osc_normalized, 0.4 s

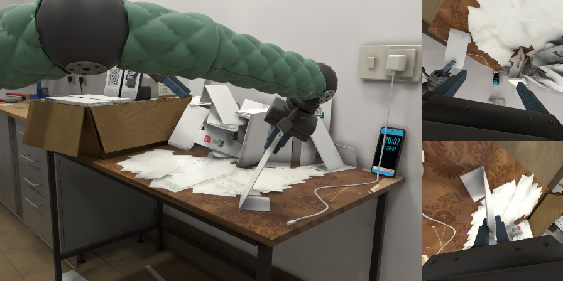R 820 -638 156, 13 62 -78, -58 68 44, 14. L 792 -321 267, 54 -54 -65, 71 71 0, 110. Camera 64 -1225 359, 67 72 -20, 73 -68 2

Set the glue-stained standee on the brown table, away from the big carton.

[-0.010, -0.052, 0.065, 0.000, 0.000, 0.000, 0.19, 0.000, 0.000, 0.000, 0.000, 0.000, 0.000, -0.99]
